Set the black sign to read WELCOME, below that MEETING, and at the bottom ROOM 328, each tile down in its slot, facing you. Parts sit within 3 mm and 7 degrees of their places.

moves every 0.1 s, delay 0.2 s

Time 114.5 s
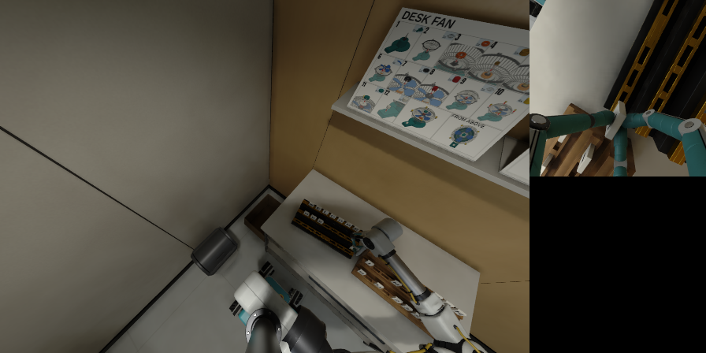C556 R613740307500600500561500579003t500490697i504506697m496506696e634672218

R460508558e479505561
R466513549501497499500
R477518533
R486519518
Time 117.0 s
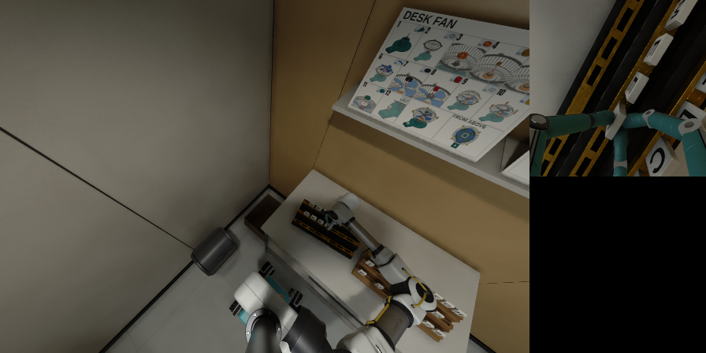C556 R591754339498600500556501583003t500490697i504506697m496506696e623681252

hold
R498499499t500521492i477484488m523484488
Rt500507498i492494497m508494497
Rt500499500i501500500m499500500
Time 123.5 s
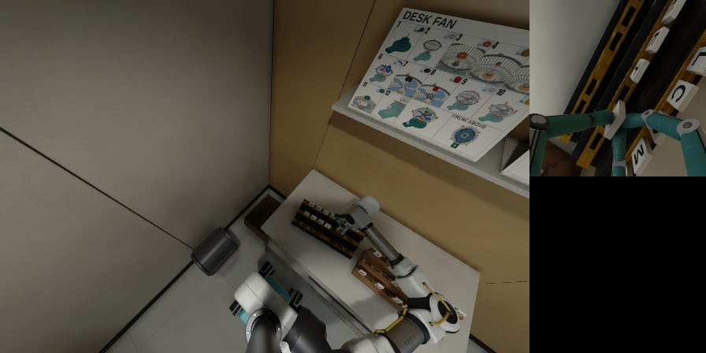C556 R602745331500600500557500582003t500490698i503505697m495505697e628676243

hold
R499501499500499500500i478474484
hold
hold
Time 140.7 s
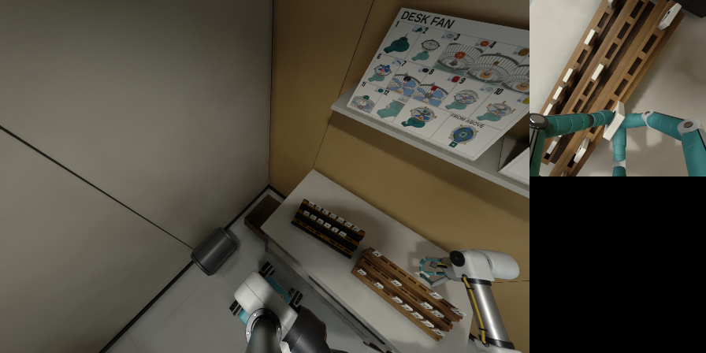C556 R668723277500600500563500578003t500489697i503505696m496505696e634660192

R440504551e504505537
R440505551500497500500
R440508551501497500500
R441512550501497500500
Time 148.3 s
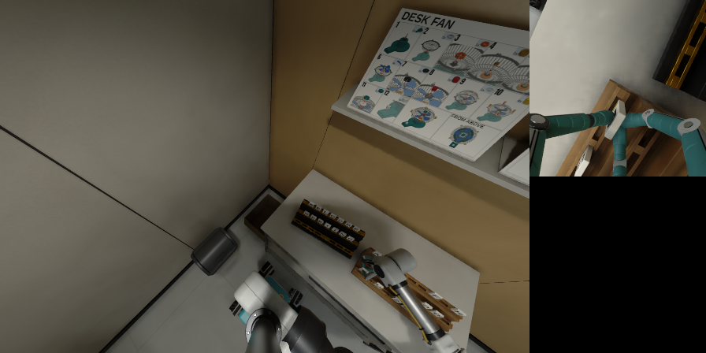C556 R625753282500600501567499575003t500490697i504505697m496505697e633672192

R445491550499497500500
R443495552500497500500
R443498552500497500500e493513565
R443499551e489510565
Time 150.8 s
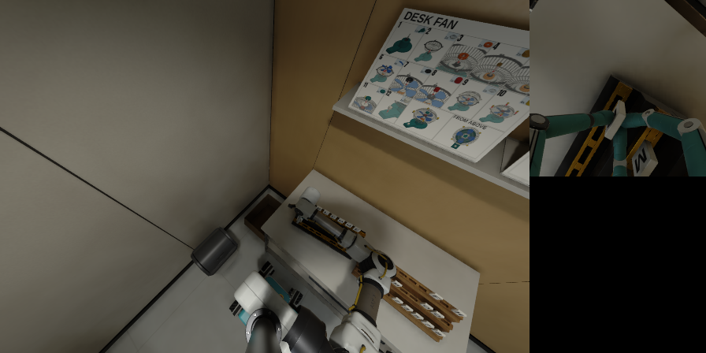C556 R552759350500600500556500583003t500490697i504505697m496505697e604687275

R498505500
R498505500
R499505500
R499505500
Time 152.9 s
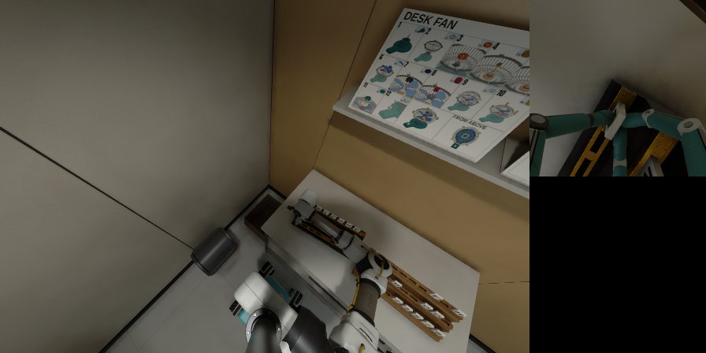C556 R552765350500600499556501583003t500490697i504505697m496505697e603690274

R499499500t500499500i501501500m499501500
Rt500498500i501500500m499500500
R499497500t500498500i502501500m498501500
R499488500t500492500i509504500m491504500
R500478499t500485501i515506501m485506501
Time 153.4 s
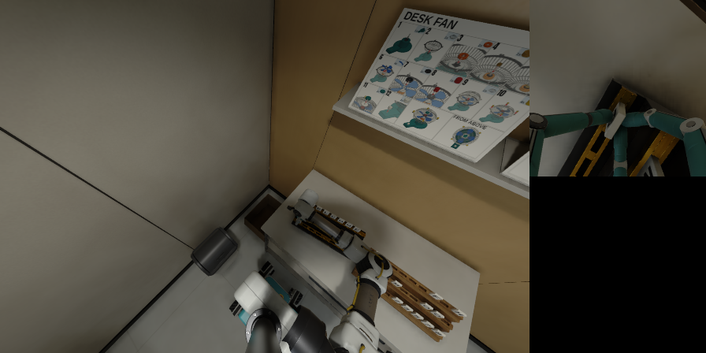C556 R552765350500600499556501583008t500487698i506507697m494507697e603690274

R505470494t500483501i518508502m482508502
R514468488t500490501e519483490
R529470476501501500500i507503501m493503501
R541475466i503501500m497501500
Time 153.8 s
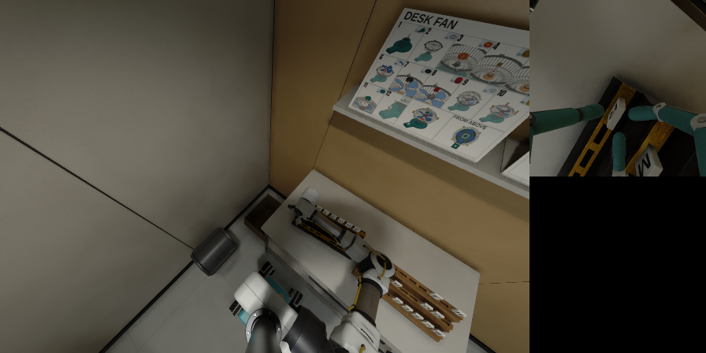C556 R552759349500600499556501583037t500472699i520513698m480513698e604688274

R551481458501502500500
R555486455i501500500m499500500
R556490455
R556492455499502500500e531490442
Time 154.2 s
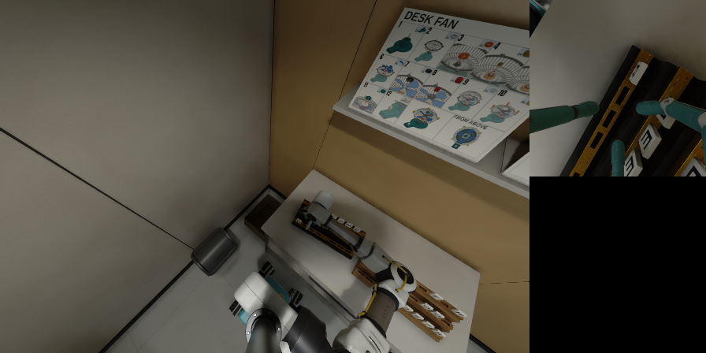C556 R568749336500600501557499582050t500469699i527516699m473516699e620682256

R556493455e528487440
R556493455499502499500e524486439
R556494455499502499500e519488439
R556493455e515487438
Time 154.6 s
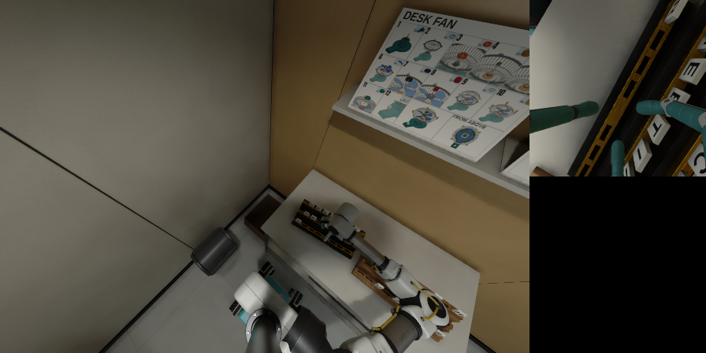C556 R586747322499600501559500581050t500469699i527516699m473516699e628680240

R557494455499502500500
R557493454
R557494454500502500500
R556493455
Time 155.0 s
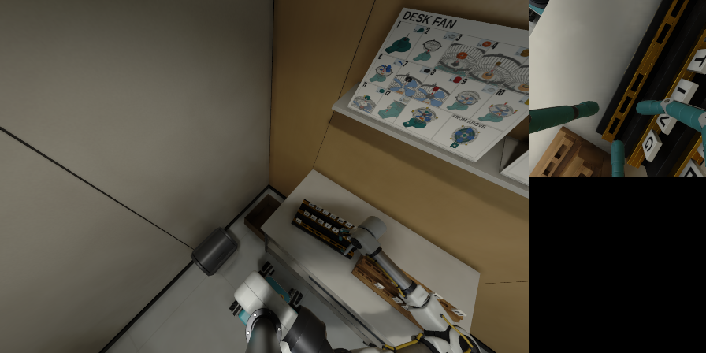C556 R607745306500600501561500580050t500469699i527516699m473516699e634675218

R556493455500502499500
R557493455499502499500
R556493454e494484455
R556494455499502500500e493484459
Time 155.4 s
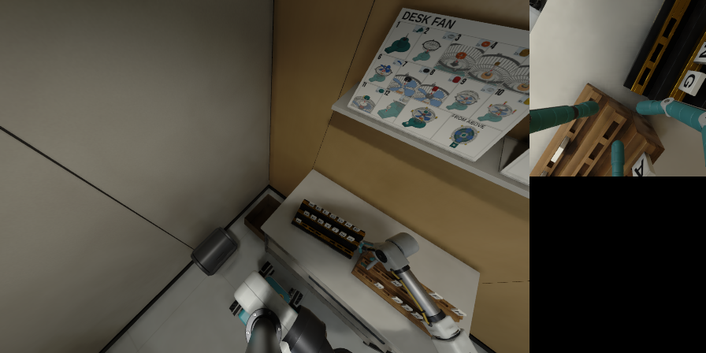C556 R628743290500600501562499578050t500469699i527516699m473516699e634671198

R556493455
R557493455500502499500
R557493455500502499500
R557495454
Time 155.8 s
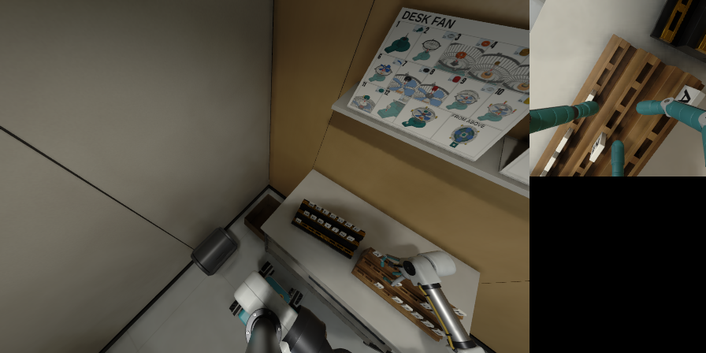C556 R648741273499600500564500577050t500469699i527516699m473516699e631665183

R556497454500502500500
R555500455
R550505460500502499500
R542509466
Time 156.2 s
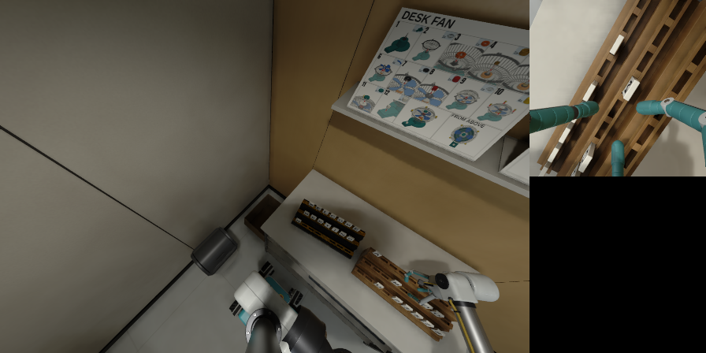C556 R670739257499600501566500575050t500469699i527516699m473516699e628662174

R529514476e500500500
R516515486
R506510494
hold
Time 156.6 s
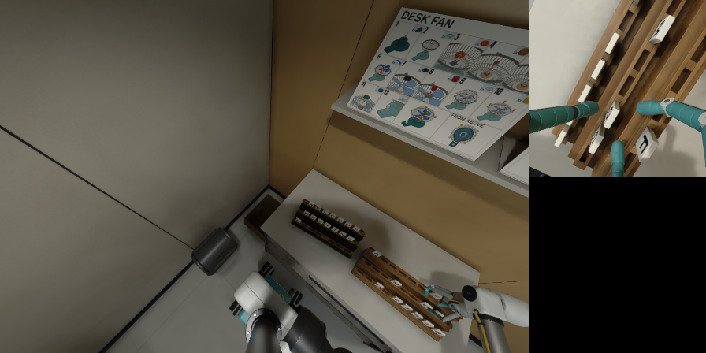C556 R686743244499600501567500574050t500469699i527516699m473516699e627662172

hold
hold
hold
hold
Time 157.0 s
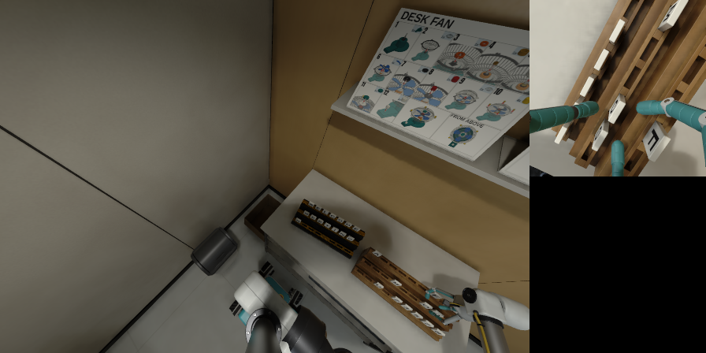C556 R688746242500600501567500574050t500469699i527516699m473516699e627662172

hold
R498498500
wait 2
R498506501t500505500i496497500m504497500
R498514502t500511500i491495500m509494500
R498520502t500511500i490494500m510494500
R498519501t500511500i490494500m510494500
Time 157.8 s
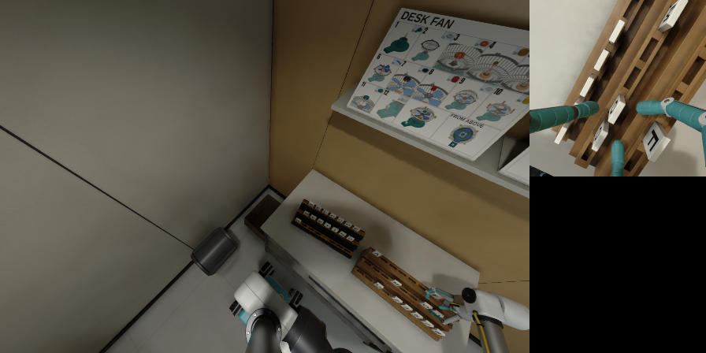C556 R688746243500600501567500574048t500470699i526515699m474515699e627663172

R498513500t500511500i490494500m510494500
R498507499t500502499i497498499m503498499
R499502499t500512496i485491494m515491494
Rt500499500i497498500m500501500
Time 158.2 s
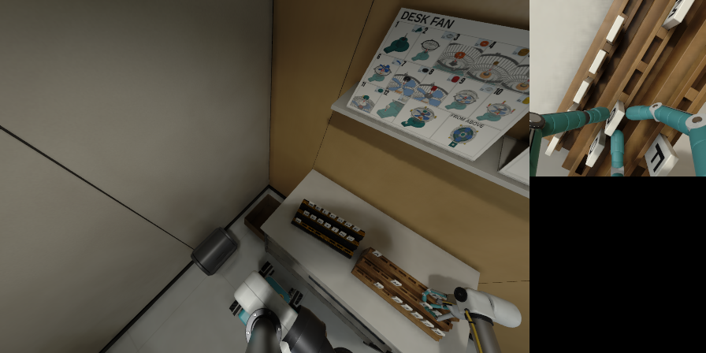C556 R687754243500600500567500574019t500485699i514508699m486508699e627665173

R499499500t500497502m497502502
Rt500499500i503500501m498500501
Rt500513496i487492494m515491494
R498497500t500526489i472483485m531482484
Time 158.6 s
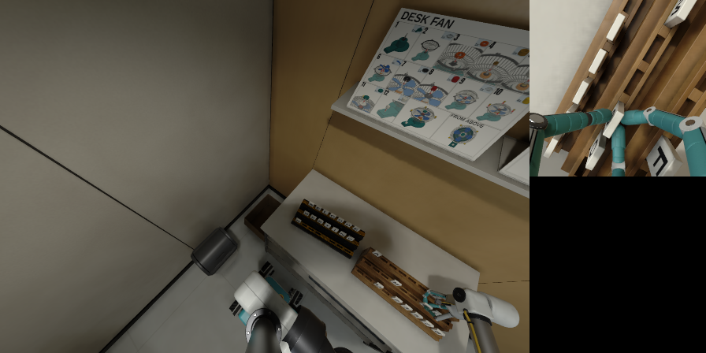C556 R687754243500600501567500574011t500485699i508506699m490507699e628665173

R498488500t500531487i466479480m534479481
R498478500i469479482m529480483
R495466502m528479483
R489461507t500528488i469480482m531480482
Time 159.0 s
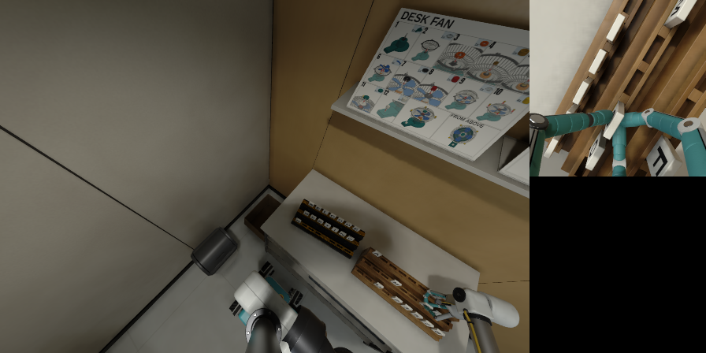C556 R687754243500600501567500574003t500489698i504505697m496505697e627665173

R476463518
R462471529499499500500
R449481539499498500500
R442489546i469480481e505500512
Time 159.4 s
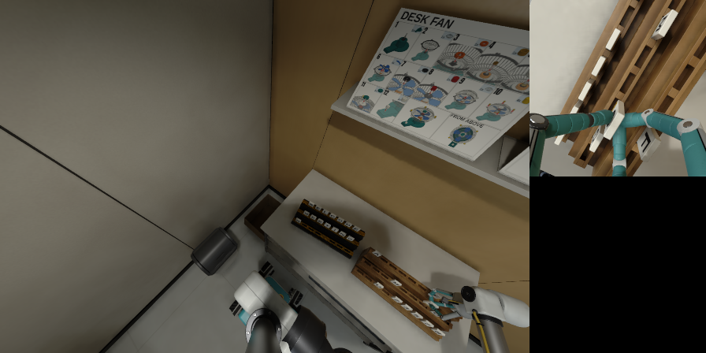C556 R684742246500600501567499574003t500489698i504505697m496505697e627662172

R438496548500498501500
R438500548500498501500
R437503548500498501500
R438504548
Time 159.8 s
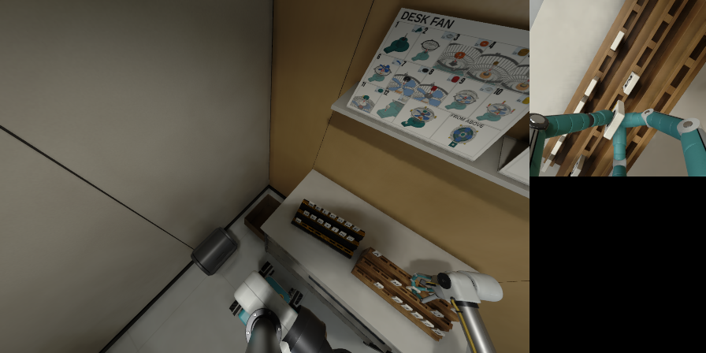C556 R665737261501600500565500576003t500489698i504505697m496505697e629662176

R437504548500498501500
R438504548e508510539
R438505548501498500500e507509544
R438504548501498500500
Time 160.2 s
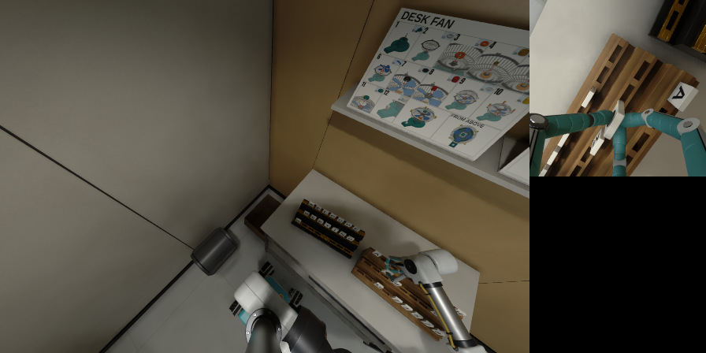C556 R643738278500600500564500577003t500489698i504505697m496505697e632666188

R437504548
R437504548500498501500
R438504548500498500500
R438504548501498500500
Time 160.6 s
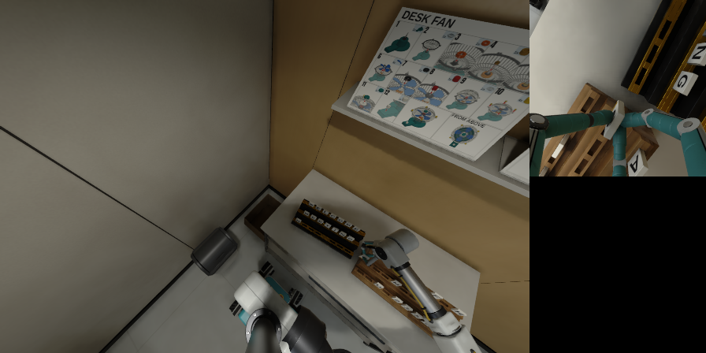C556 R622740296500600500562500579003t500489698i504505697m496505697e635670205

R438504548501498500500e488511561
R438504548501498500500
R438505548500498500500
R438507547500498501500
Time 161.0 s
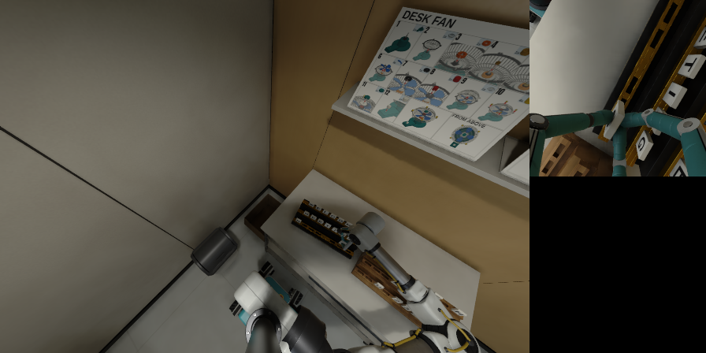C556 R600742313500600500560500580003t500489698i504505697m496505697e632675228

R438510547501498500500
R440514546501498500500e467510556
R447521540501498500500
R457525533
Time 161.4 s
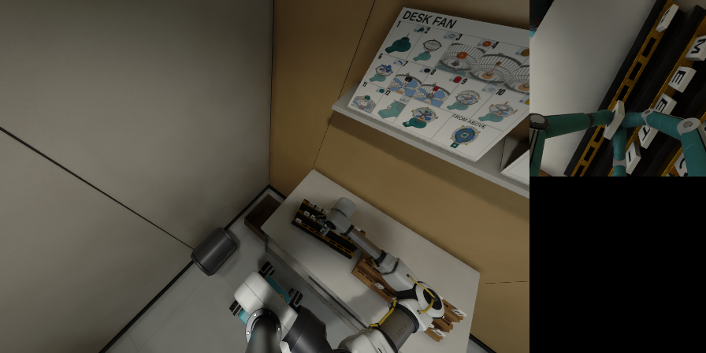C556 R578745330500600500558500582003t500489698i504505697m496505697e624679251

R472527521
R485524511
R494515503
hold
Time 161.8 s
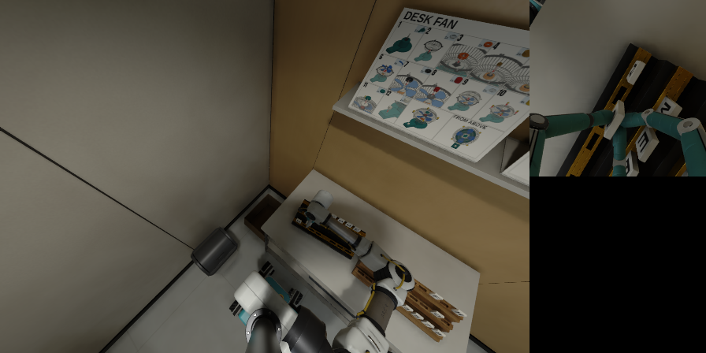C556 R563754343500600500557500582003t500489698i504505697m496505697e613684266

hold
hold
hold
hold
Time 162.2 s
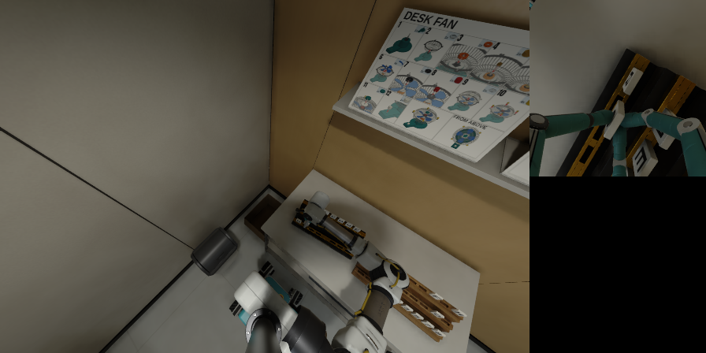C556 R561758344500600500557500583003t500489698i504505697m496505697e612686266

R499500500
hold
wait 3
R498501500499499499500
R497503501497499499500
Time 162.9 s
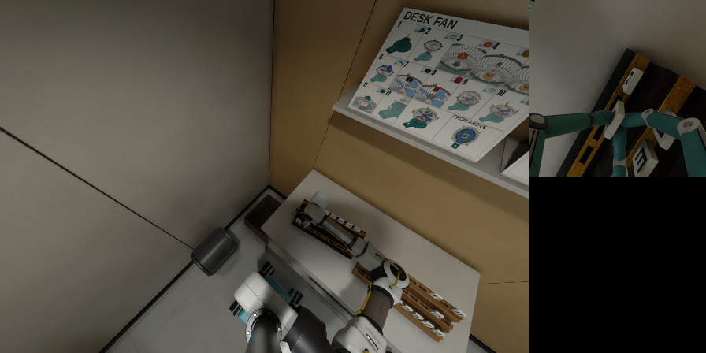C556 R562758344500600501557500582003t500489698i504505697m496505697e612687266

R496505501
R497505501
R498506500
R499505500
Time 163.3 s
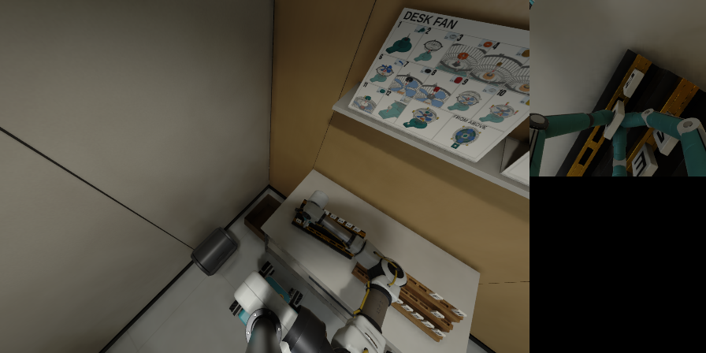C556 R561760344500600498556502583003t500489698i504505697m496505697e610687268

R499505500
R499505500
R498505500
R498505500
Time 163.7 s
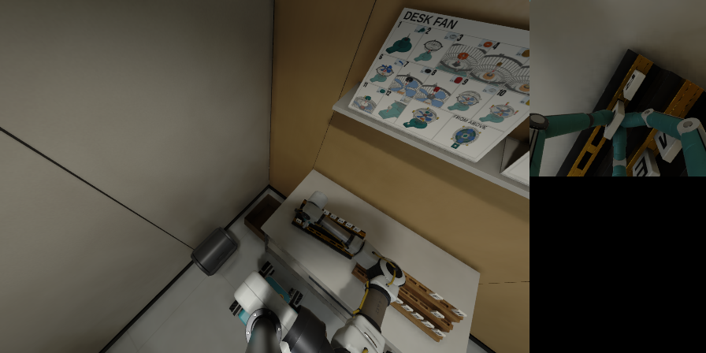C556 R561762344500600498556502583003t500489698i504505697m496505697e610688268

R499505500
R499505500
R499504499
hold
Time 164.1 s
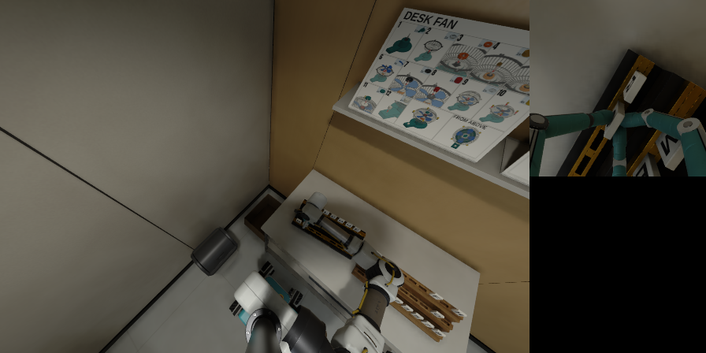C556 R561764344500600498556502583003t500489698i504505697m496505697e609689268

hold
hold
R499499500t500516494i482488491m518488491
R499498500t500501500i498499500m502499500
Rt500499500i501500500m499500500
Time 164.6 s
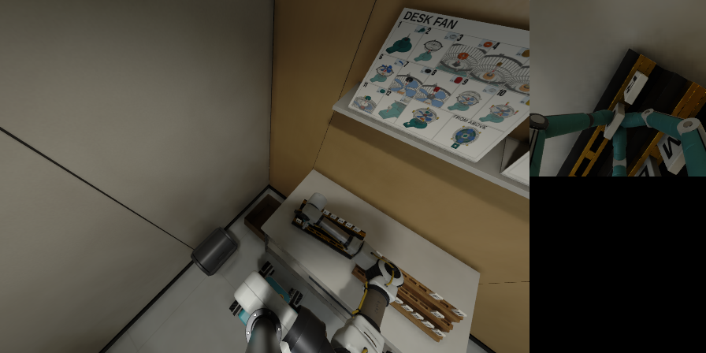C556 R561765344500600498556502583003t500489698i504505697m496505697e609689267

Rt500499500i501501500m499501500
Rt500499499i501501499m499501499
R498497500t500498500i502501500m498501500
R498488500t500491501i510504501m490504501
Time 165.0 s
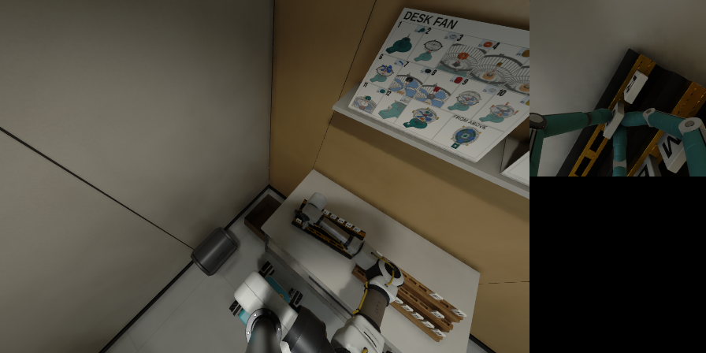C556 R561765344500600498556502583008t500486698i506506698m494506698e609689267

R500477499t500484501i516507502m484507502
R506469495t500484501i518508502m482508502
R514467487t500492501e518482487
R528471476501501500500m493503500e528483472
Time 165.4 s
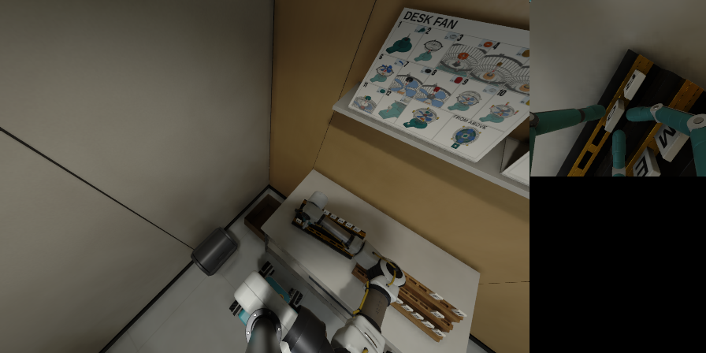C556 R561760344500600498556501583033t500474699i518511699m483511699e610688268

R541476465i503501500m497501500e535485457
R551482458501501500500
R555485455501502500500
R556490454
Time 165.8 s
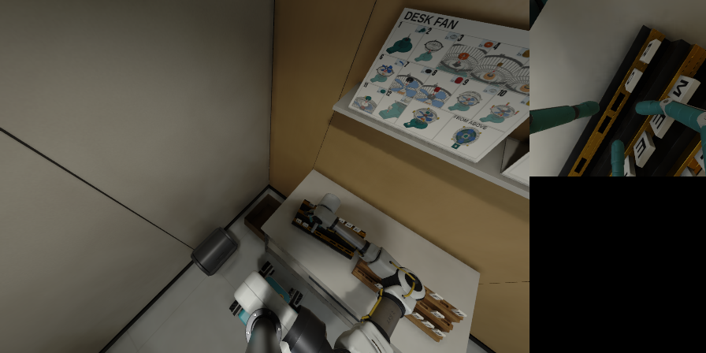C556 R575749332500600500557500582049t500469700i527515700m473516699e622681254

R556492453500502500500
R556493454499502500500
R556494454e517486438
R556494455499502500500e513485439
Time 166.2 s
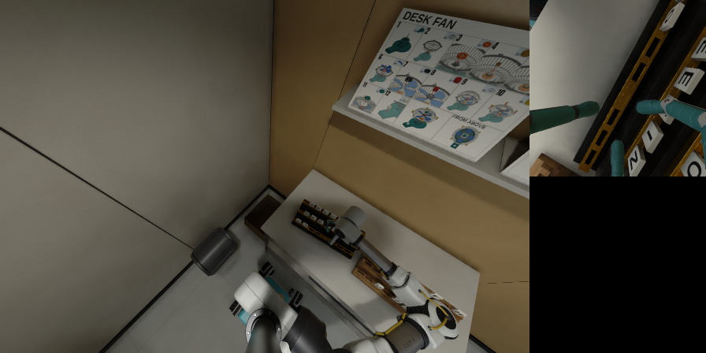C556 R593747318500600501558499581050t500469700i527515700m473515699e630679237

R556494454e509484439
R556493454500502500500
R556493454
R556494454500502499500
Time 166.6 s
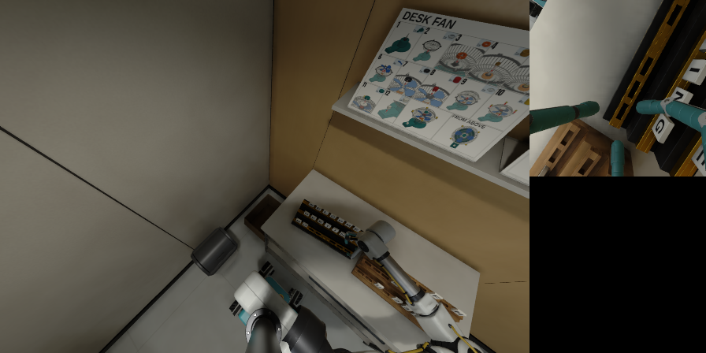C556 R614745302500600500560500580050t500469700i527515700m473515699e634674215

R556494454499502499500
R556493454
R556493454499502500500
R556493454
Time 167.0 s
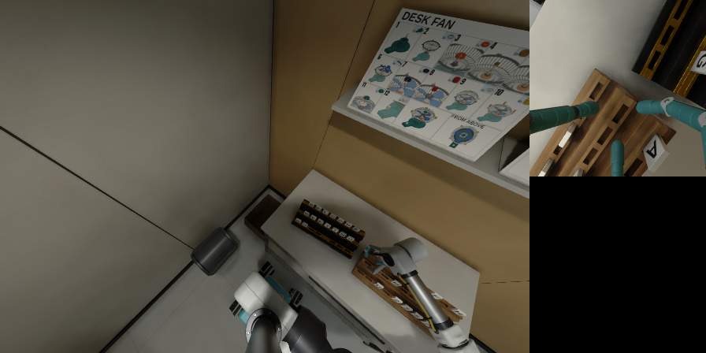C556 R634743285500600501562500579050t500469700i527515700m473515699e634670195

R556493454500502499500e492485466
R556493454500502499500
R556493454500502499500
R556494454500502500500
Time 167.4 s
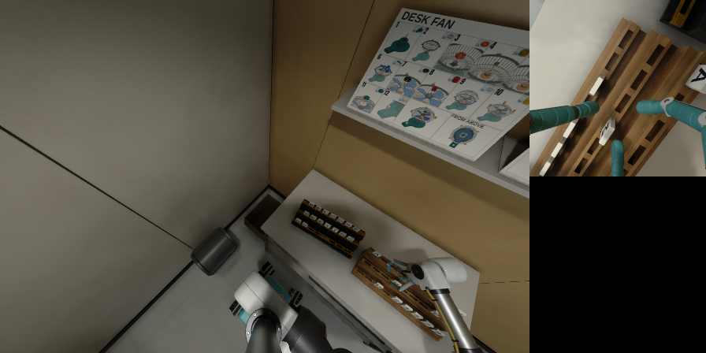C556 R655741268500600500563500577050t500469700i527515700m473515699e631665181

R557495454500502499500
R556497454500502499500
R555500455499502499500
R549505459
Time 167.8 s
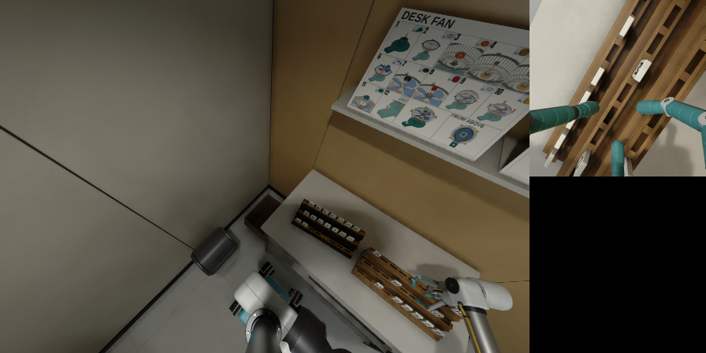C556 R676739252499600501565500576050t500469700i527515700m473515699e628661173

R542510465499501499500
R529514476500501499500
R517514486
R506510494
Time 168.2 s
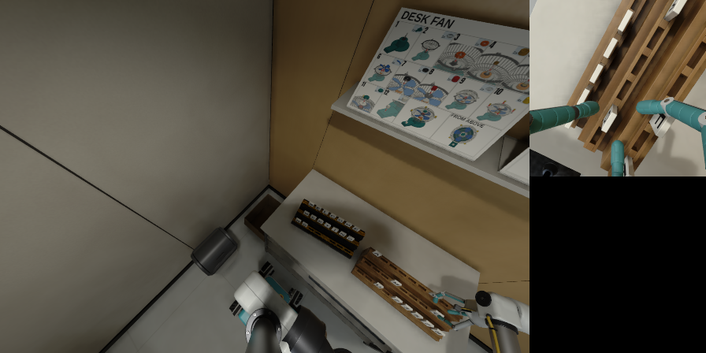C556 R694743236499600500567500574050t500469700i527515700m473515699e627662173

hold
hold
hold
hold
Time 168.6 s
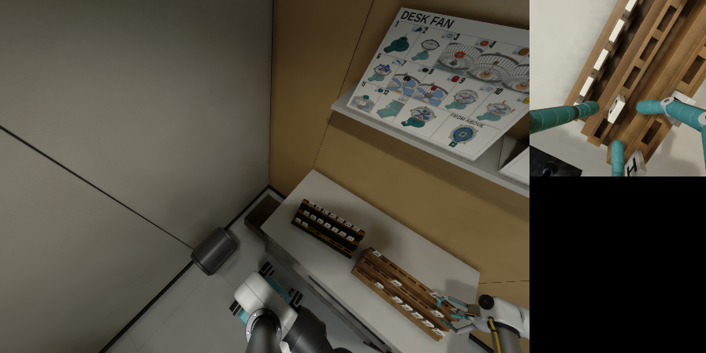C556 R696746235500600500567500574050t500469700i527515700m473515699e627663173

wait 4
R497506501t500507500i495497500m505497500
R496514501t500512500i490495500m509495500e501500503
R496519501t500513500i489494500m510494500e502503505
R498518500t500513500i489494500m510494500
